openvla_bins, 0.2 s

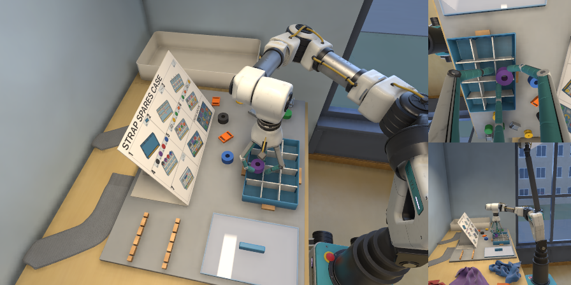R 146 76 860, 4 61 79, -69 -55 46, 38, tips 0 -22 198, 25 12 199, -25 11 199. Base. Camera 816, -3 -61 -79

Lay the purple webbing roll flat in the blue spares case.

127 129 128 128 128 128 35 128 128 128 128 128 128 128 128 128 128 128 128
